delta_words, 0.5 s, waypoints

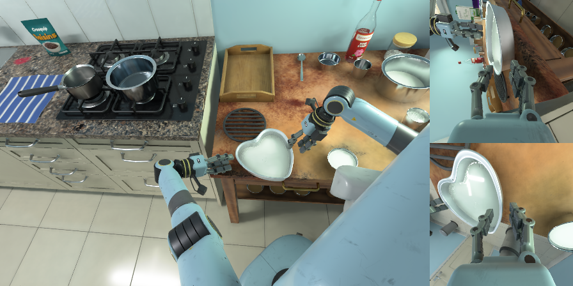R 202 723 444, -35 94 -2, 93 35 4, 34. L -35 736 407, 89 34 31, -32 94 -11, 36. Camera 792, -10 83 55, 99 12 0

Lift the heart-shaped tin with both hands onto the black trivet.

R left 12 down 33 away 2 tipaway 0 L right 30 down 15 away 11 ccw 1
